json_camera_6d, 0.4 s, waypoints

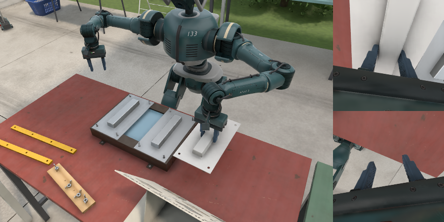R -364 -229 1338, 5 74 67, -99 11 -5, 57. L 164 98 969, 5 75 66, -83 -33 44, 41. Base. Camera 842, -5 -75 -66
{"right": {"position": [-0.364, -0.229, 1.338], "rotation": [0.114, 0.659, -0.743, -0.992, 0.110, -0.054], "gripper": 0.057}, "left": {"position": [0.164, 0.098, 0.969], "rotation": [-0.548, 0.577, -0.605, -0.835, -0.331, 0.440], "gripper": 0.041}, "base": [0.000, 0.000, 0.000]}

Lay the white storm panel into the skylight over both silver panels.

{"right": {"position": [-0.364, -0.229, 1.338], "rotation": [0.114, 0.659, -0.744, -0.992, 0.110, -0.054], "gripper": 0.057}, "left": {"position": [0.035, 0.048, 1.025], "rotation": [-0.541, 0.575, -0.613, -0.840, -0.329, 0.432], "gripper": 0.031}, "base": [0.000, 0.000, 0.000]}
